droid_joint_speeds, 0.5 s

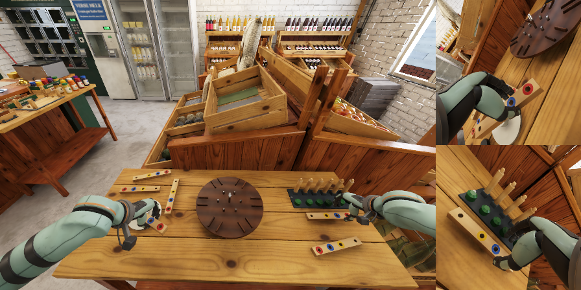R joints 21 88 -40 105 66 -38 49, 452 -442 866, 0 0 -100, 100 3 0, 41, tips 12 12 104, 18 66 105, 3 67 105. L joints 18 56 -22 137 68 -94 62, 383 211 920, 0 1 -100, -93 37 1, 18, tips 12 -22 105, 20 -52 106, 4 -54 105. Torso joints 271. Base. Head 1 32. Camera 133 1 1412, 79 1 -61, 1 -100 0

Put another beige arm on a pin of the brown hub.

[0.00, 0.01, 0.00, 0.01, 0.00, 0.00, 0.00, 0.48, 0.000, 0.000, 0.000, 0.000, 0.000, 0.000, 0.000, 0.000, 0.000, 0.77, -0.49, -0.50, -0.18, 0.24, -0.42, 0.21, 0.96, 0.000, 0.000, 0.000, 0.000, 0.000, 0.000, 0.000, 0.000, 0.000, -0.002, 0.000, 0.000, 0.000, 0.00, 0.00]
